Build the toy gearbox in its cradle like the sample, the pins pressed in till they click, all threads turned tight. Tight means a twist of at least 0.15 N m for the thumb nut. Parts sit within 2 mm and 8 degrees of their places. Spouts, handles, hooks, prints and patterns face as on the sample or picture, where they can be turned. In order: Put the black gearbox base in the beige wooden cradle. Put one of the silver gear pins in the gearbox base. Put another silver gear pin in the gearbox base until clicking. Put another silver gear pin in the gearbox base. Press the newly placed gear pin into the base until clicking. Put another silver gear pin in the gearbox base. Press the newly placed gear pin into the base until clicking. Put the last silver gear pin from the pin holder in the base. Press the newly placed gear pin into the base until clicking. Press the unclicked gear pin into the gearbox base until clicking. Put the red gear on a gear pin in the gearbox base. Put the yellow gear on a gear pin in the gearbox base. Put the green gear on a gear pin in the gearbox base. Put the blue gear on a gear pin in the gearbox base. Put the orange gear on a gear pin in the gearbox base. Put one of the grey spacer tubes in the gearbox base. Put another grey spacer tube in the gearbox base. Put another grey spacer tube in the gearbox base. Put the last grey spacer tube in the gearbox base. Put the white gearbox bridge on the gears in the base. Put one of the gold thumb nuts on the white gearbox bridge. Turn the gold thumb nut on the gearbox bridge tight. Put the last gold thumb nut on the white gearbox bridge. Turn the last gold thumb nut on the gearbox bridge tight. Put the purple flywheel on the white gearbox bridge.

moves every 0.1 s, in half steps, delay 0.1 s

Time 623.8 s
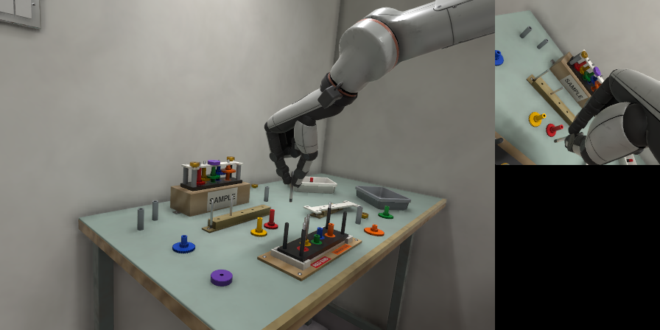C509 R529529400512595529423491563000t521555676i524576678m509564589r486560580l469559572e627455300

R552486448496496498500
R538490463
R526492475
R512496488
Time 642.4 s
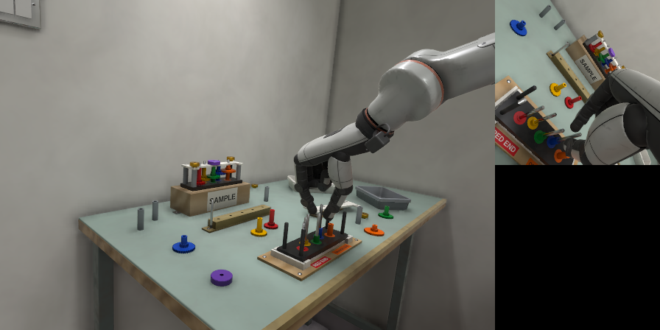C509 R543544397513595529421492561004t522549676i522584678m509564595r485559586l469557578e635456292

R505522498m499500503r501497505l501499505
R505526498m500500503r500498505l501499504
R504524497m500500503r500500503
R503520499m500500503l501500502
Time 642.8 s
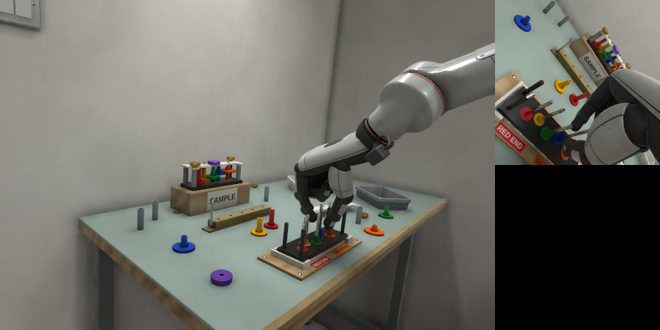C509 R543549396513595528421492561004t522548676i523585678m509562602r486556592l470555583e635456293

R503516499m500500502l500500501
R503516499r500500501
R502518501m500500503
R503518499
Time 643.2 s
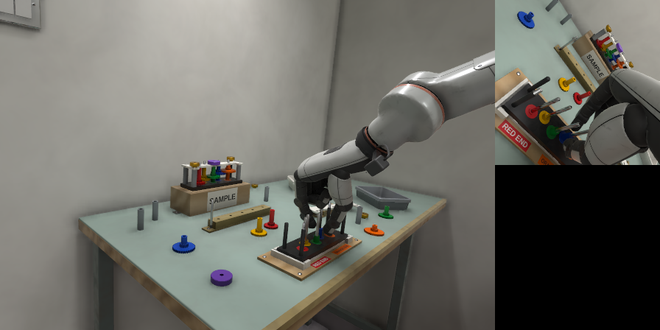C509 R543552396512595529421492561004t522548676i523585678m509562603r486557593l469555584e634455293

R503518499m500500504
Rm500500505
hold
Rm499501506
Rm499501506
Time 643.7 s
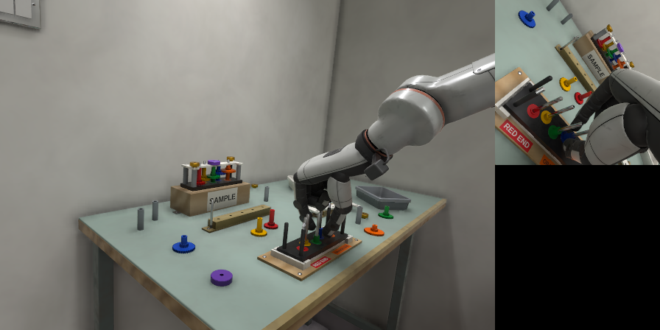C509 R543553396512595529421491561004t522548676i523585678m509561603r486557594l469555584e634455294

R504504500
R504488500m500501507
R504466502
R501442503m500501502
R498430499m500500498
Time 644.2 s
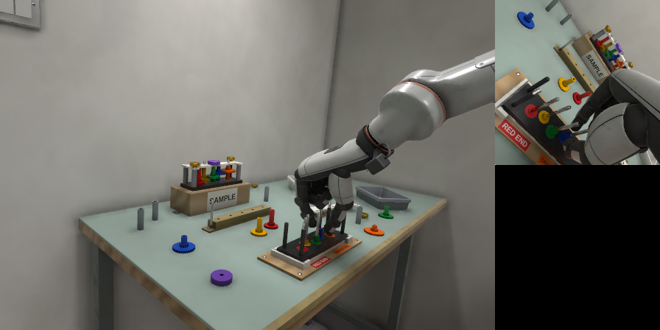C509 R544550396512595529421492561004t522548676i523585678m509562609r486557594l469555584e635456293

R496430500m500499497
R485444504500502500500m500499497
R464462509m500500498
R440482513500502500500
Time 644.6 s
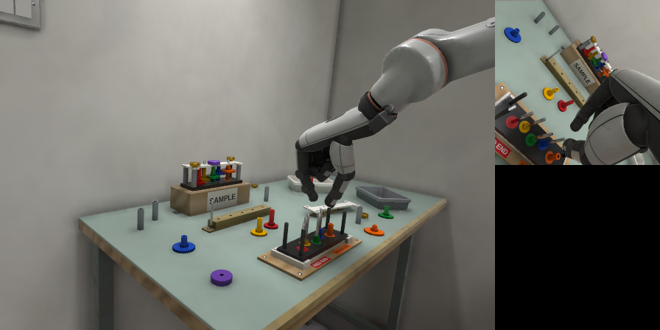C509 R542536397512595529421492561004t522548676i523584678m509562607r486557594l469555584e637456291

R417494519500504500500m500500499
R404500524500504500500
R400502522500504500500
R400500522502504501500
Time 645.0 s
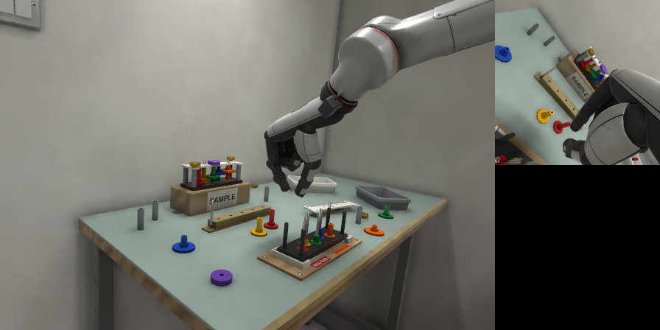C509 R525534400514595528423493563004t522548676i523584678m509562606r486557594l469555584e625455302

R400500522501504503500
R400500522501504503500
R404500522
R414500520503502504500
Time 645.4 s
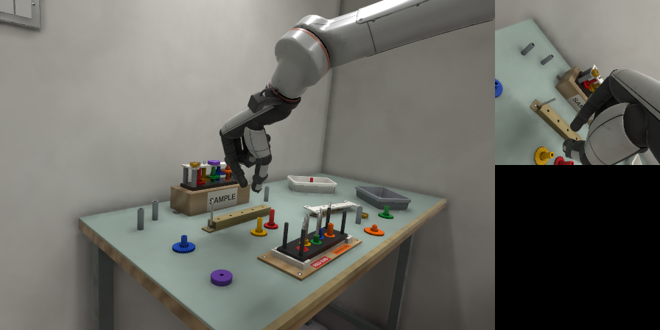C509 R503534405515595527425494566004t522548676i523584678m509562606r486557594l469555584e607457314

R429500517503504504500
R452500512
R471504506
R488506503
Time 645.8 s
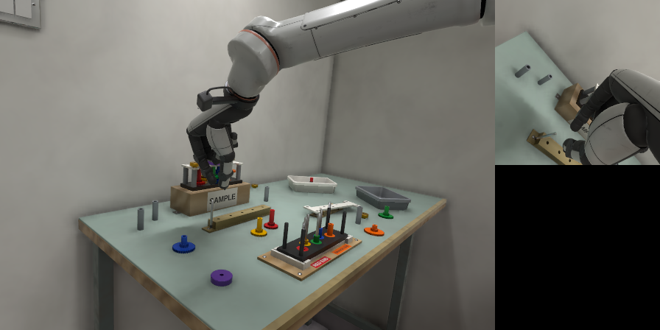C509 R486535408516595527427493568004t522548676i523584678m509562606r486557594l469555584e594462321

hold
hold
hold
R503498499500500500500
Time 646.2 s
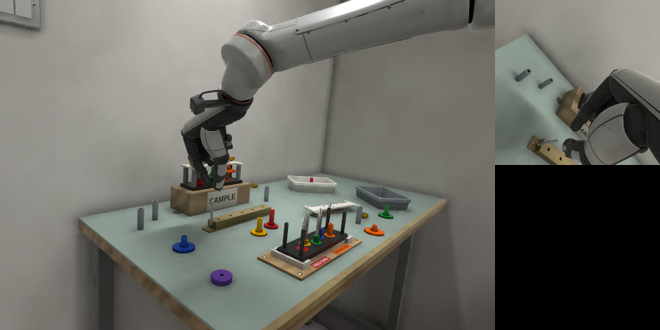C509 R484536409515595527427492568004t522548676i523584678m509562606r486557594l469555584e593463321

R503500499
R504510497
R507522495
R506532496
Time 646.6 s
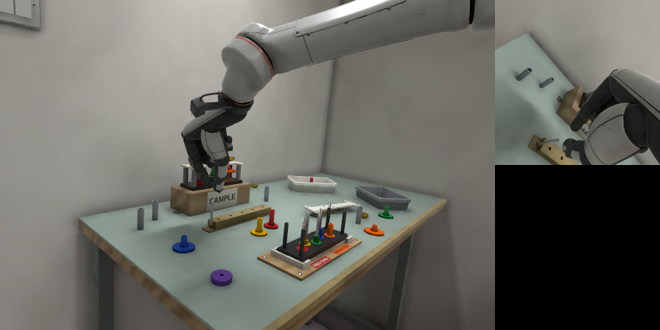C509 R485538409515595527427492568004t522548676i523584678m509562606r486557594l469555584e593463321

R504536497
R503540499
R503538499
R503530499
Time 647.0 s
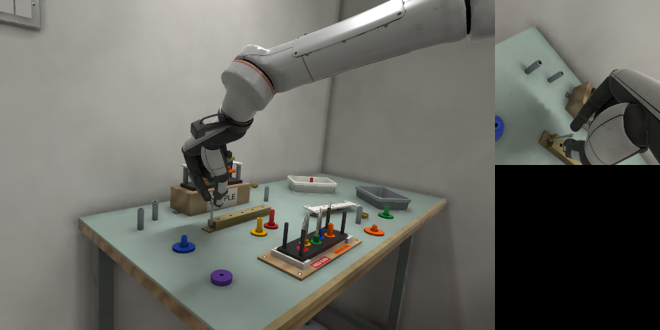C509 R485546408515595527427492568004t522548676i523584678m509562606r486557594l469555584e592463322

R503520499
R503508499
hold
hold
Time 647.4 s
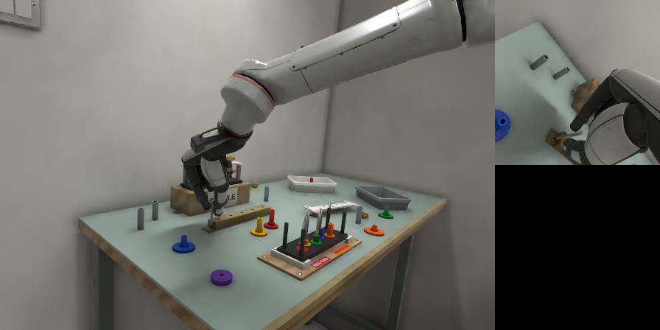C509 R485550408515595527427492568004t522548676i523584678m509562606r486557594l469555584e591464322

hold
hold
hold
R501496498
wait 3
Rt500504501i500497501
hold
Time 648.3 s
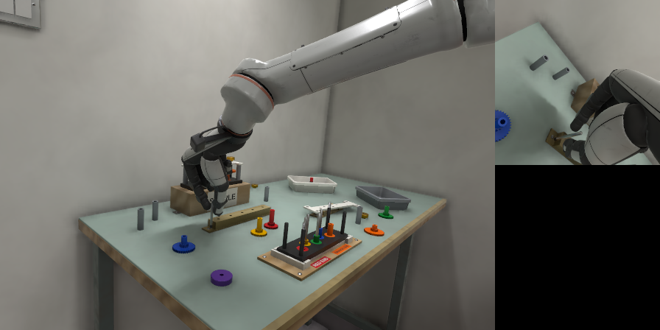C509 R485550408515595527427492568004t522548676i523584678m509562606r486557594l469555584e591464322

Rt500504500i500496500
Rt499506500i500494500
Rt499506500i500494500
Ri501494500
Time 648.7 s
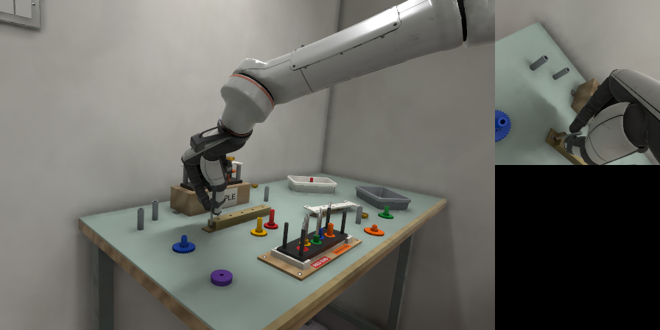C509 R485550408515595527427492568000t521554677i523579679m509562606r486557594l469555584e591464322

Rt501503498i501496498
Rt501507497i501491497m500500497r500501497l501501498
Rt501513495i502488495m500499495r500500496l501501496
Ri502487496r500500496
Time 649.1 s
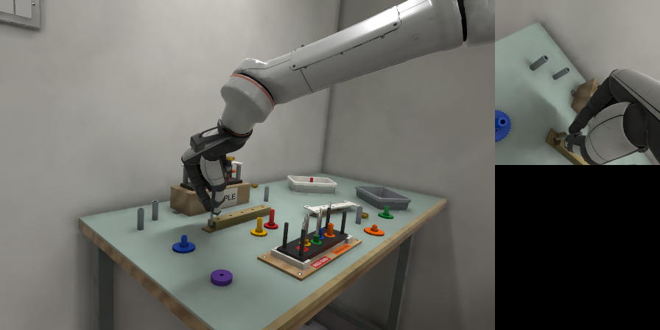C509 R485550408515595527427492568000t521555677i523577679m509562604r486557592l470556583e591464322

Rt501513496m500500495r500500496l501501496
Rm500500495r500500496l501501497
Rt502513496r500501496l501501497
Rm500500496r500501496l500501497
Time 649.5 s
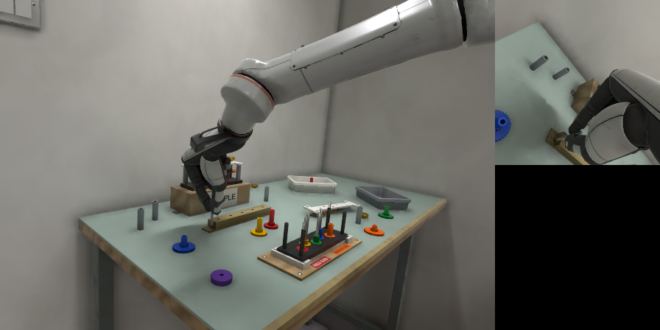C509 R485550408515595527427492568000t521555676i523577679m509561597r486557587l470557578e591464322

Rm500500496r500501496l500501497
R503488499
R503472499m500501496r499501497l500501497
R504452500
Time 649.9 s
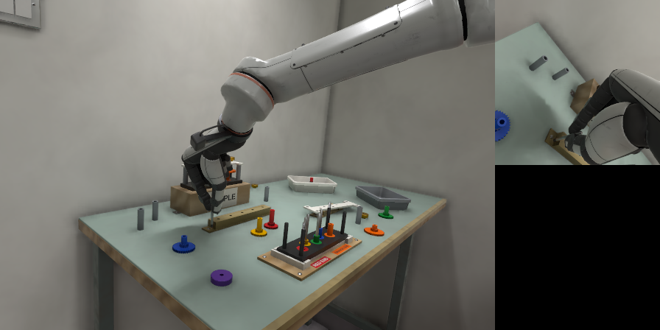C509 R485549408515595527427492568000t521555676i523577679m509561593r486558583l470558575e591464322

R507438499m500501497r499502498l500501498
R521436497m500502498r500502498
R541446493
R566462492500498500500
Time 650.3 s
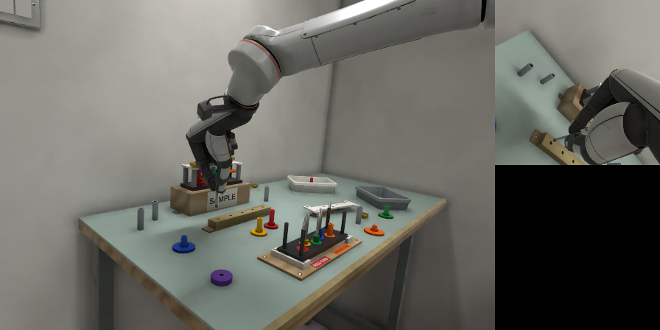C509 R488536408515595527427492568000t521555676i523577679m509564589r486560580l469560573e595462320

R588476489500496500500
R602482488500496500500
R605486487498496499500
R606486487498496499500
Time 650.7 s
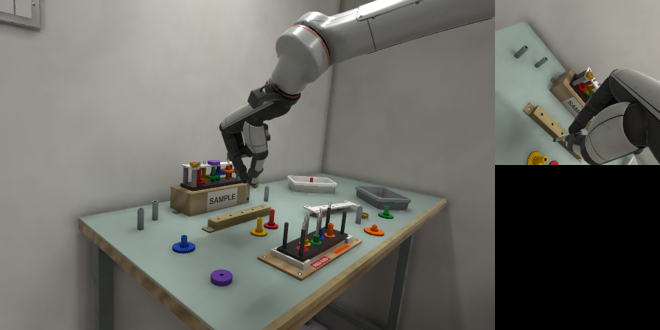C509 R507531406513595528425491566000t521555676i523577679m509564589r486560580l469559572e610456313

R604486488499496497500
R604486488499496497500
R602486488
R594488490498498499500
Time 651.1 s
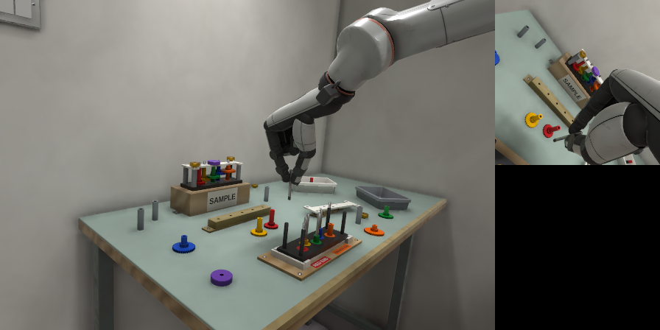C509 R530529404512595529423491563000t521555676i523577679m509564589r486560580l469559572e626455302

R580488492
R561492494499498497500
R542494496
R525496499
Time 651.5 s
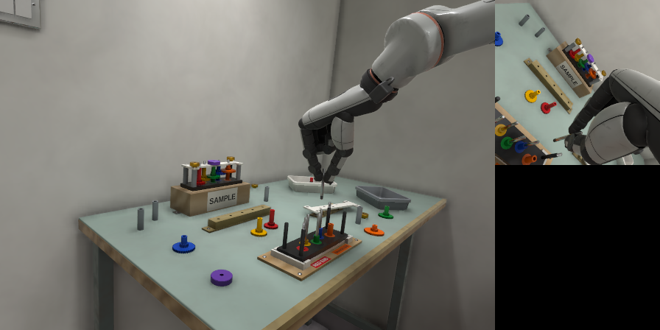C509 R545527402512595529422491562000t521555676i523577679m509564589r486560580l469559572e635456291

hold
R503500499
hold
hold
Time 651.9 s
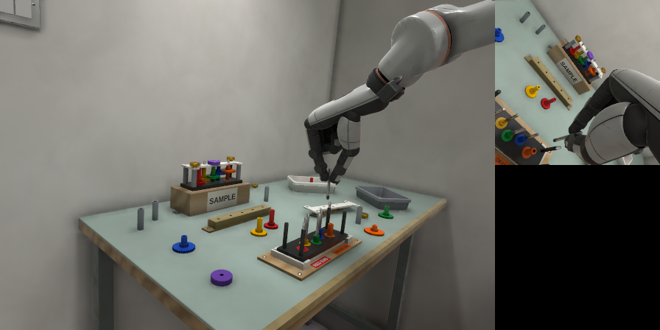C509 R547526402513595529422492562000t521555676i523577679m509564589r486560580l469559572e636456289

hold
hold
hold
R502500501
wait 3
R510510494
R517524488
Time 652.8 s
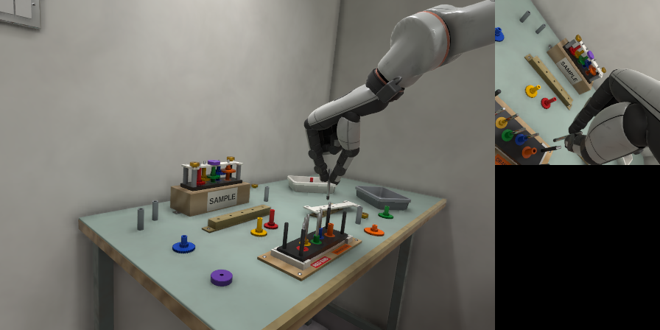C509 R547526403513595529422492562000t521555676i523577679m509564589r486560580l469559572e636456290

R514538489
R508544493
R504540495
R504530497
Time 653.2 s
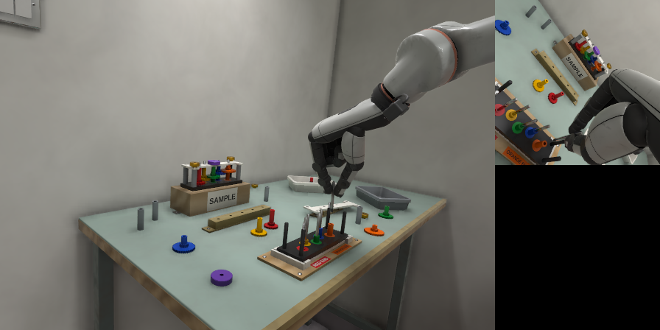C509 R550534400513595529422492562000t521555676i523577679m509564589r486560580l469559572e637457288

hold
hold
hold
R501500498
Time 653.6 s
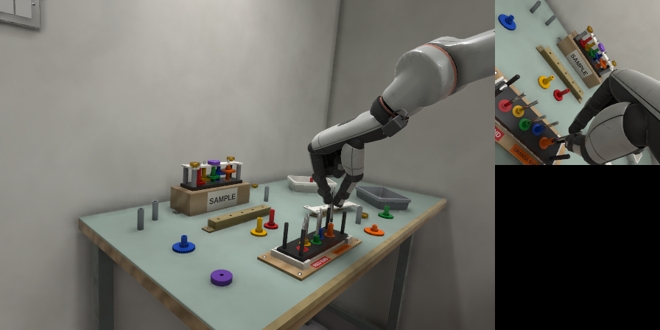C509 R550538400513595529422492562000t521555676i523577679m509564589r486560580l469560572e637456288

hold
hold
R502498501
R503502504
R503504504
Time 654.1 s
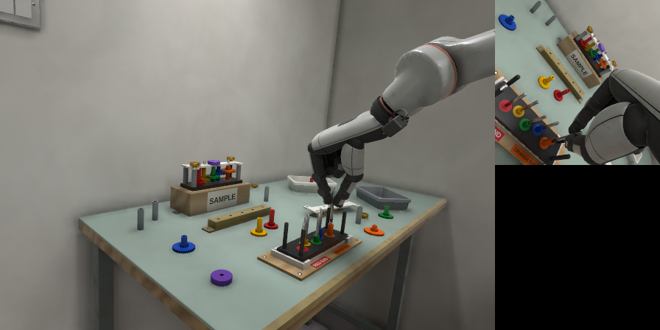C509 R550538400513595529422492562000t521555676i523577679m509564589r486560580l469559572e637456288

R503506504
R501508503
R501508503
R502506501t503513496i502487495r499501499
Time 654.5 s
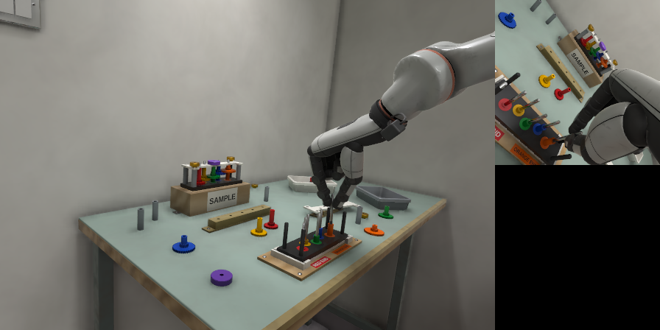C509 R550540401513595528422492562000t521555676i523577679m509564589r486560580l469559572e636456289

R503506499
R501510498
R500512500
R502510501
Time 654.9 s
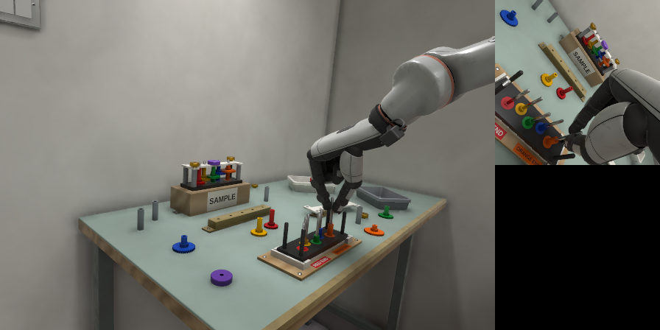C509 R550542401513595529422492562000t522555677i523576678m509564589r485561579l469560572e636456289

R503512499
R502512501
R500512500
R500510500
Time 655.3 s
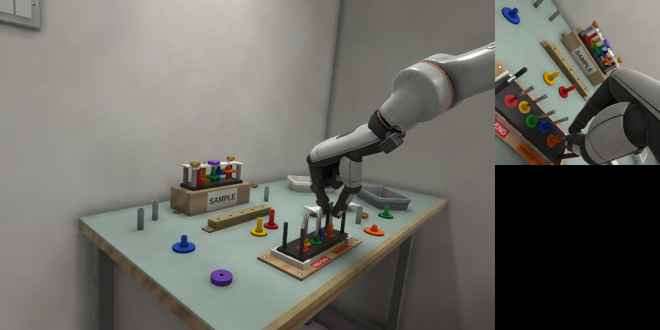C509 R550544401513595529422492562000t522555677i523576678m509564589r485561579l469560572e635456290

R502508501
R502498501
hold
hold
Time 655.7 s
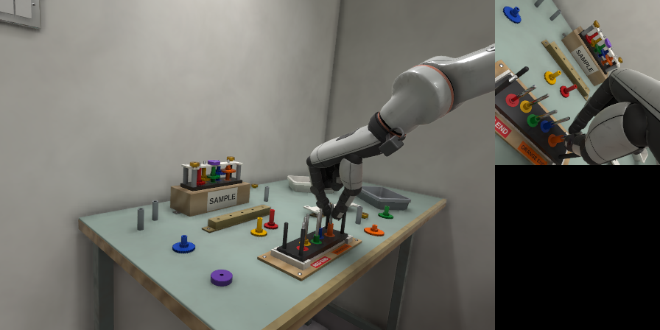C509 R550545401513595529422492562000t522554677i523576678m509564589r485561579l469560572e635456290

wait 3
Rt501508498i501493498
Rt500501500i500499500
Rt500499500i500501500
Rt500499500i500501500
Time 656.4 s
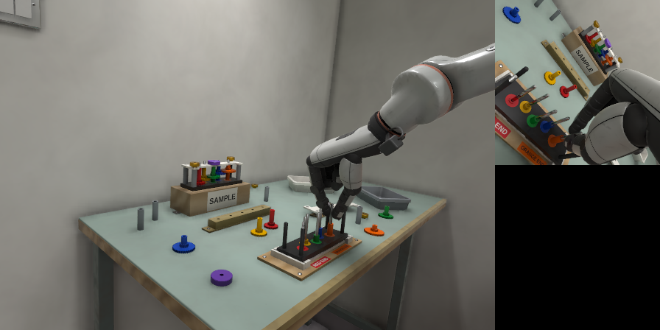C509 R550545401513595529422492562000t522554677i523576679m509564589r485561579l469560572e635456290

Rt501499499i500502499
Rt500498500i499503500
Rt500495499i499508500m500498504r500498503l501498503
Rt499494499m500499505r500499505l501497504
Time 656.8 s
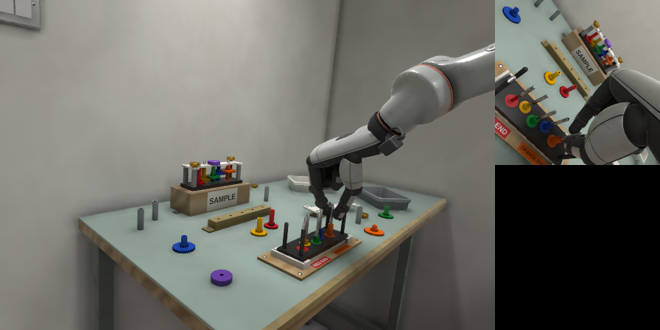C509 R550545401513595529422492562000t522551677i523578678m509564589r485561579l469560572e635456290

Rt499497500m500498510r501496507l501497508
Rt499500500m500500507r500498509l500499505
R503502499m500501506r500499506l501499503
R503510499m500500503r500501505l501500502
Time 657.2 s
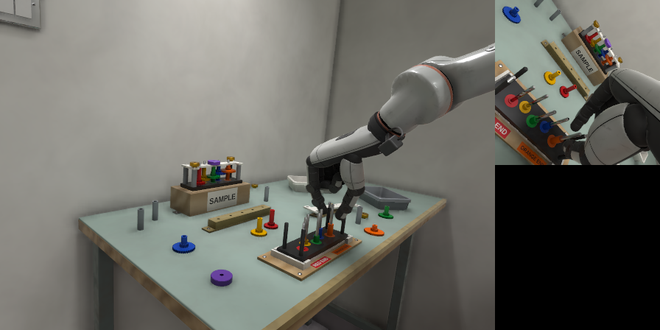C509 R550545401513595529422492562006t521546677i522585678m509562599r486557588l469556580e635456290

R504520497m500500503r500500503l501500502
R504524495m500500503r500500503l500500502
R504522495m500500503l500500503
R501518498
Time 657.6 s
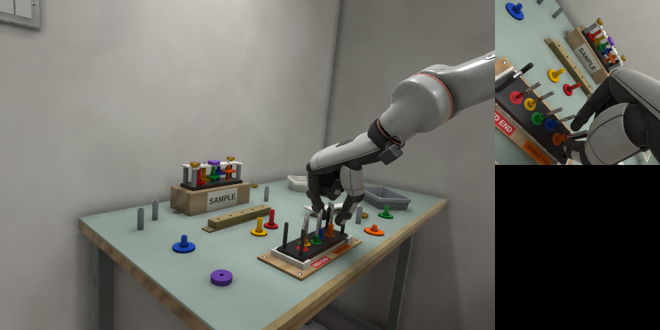C509 R550549400513595528422492562005t521547676i522585678m509563603r486557593l469556582e635456290

R500514500m499499502l501500502
R503514499
R503518499
R503520499m500500503
